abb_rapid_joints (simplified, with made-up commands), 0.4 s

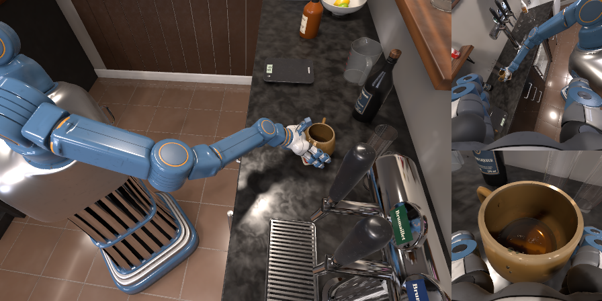R joints 57 95 68 58 12 -32 -12, 698 -478 994, 78 -37 -50, -42 -91 0, 115, tips 0 -83 108, 15 80 112, -15 80 112. L joints -7 7 -3 97 38 82 -36, 390 64 1504, -10 -84 -54, -85 35 -38, 115, tips 0 72 116, 15 -71 117, -15 -71 117. Torso joints 409. Camera 177 -756 1715, 30 50 -81, 80 -59 -6
T_ROB_R: MoveAbsJ [57.0,94.9,68.3,58.1,12.2,-31.7,-11.7], v10, fine, tool0;
T_ROB_R: g_MoveTo 114.6;
T_ROB_R: Set_thumb [0.0,-82.7,108.5];
T_ROB_R: Set_index [15.0,79.5,112.0];
T_ROB_R: Set_middle [-15.5,79.6,111.7];
T_ROB_L: MoveAbsJ [-7.2,7.0,-3.2,97.1,38.2,82.4,-36.2], v10, fine, tool0;
T_ROB_L: g_MoveTo 114.6;
T_ROB_L: Set_thumb [0.0,72.0,115.6];
T_ROB_L: Set_index [15.2,-70.7,117.3];
T_ROB_L: Set_middle [-15.2,-70.7,117.3];
Set_torso [408.8];

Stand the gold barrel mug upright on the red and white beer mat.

T_ROB_R: MoveAbsJ [66.0,90.6,68.6,79.0,10.8,-42.7,-9.6], v300, fine, tool0;
T_ROB_R: Set_thumb [0.0,-81.9,109.7];
T_ROB_R: Set_index [14.9,79.8,111.9];
T_ROB_R: Set_middle [-15.5,79.8,111.5];
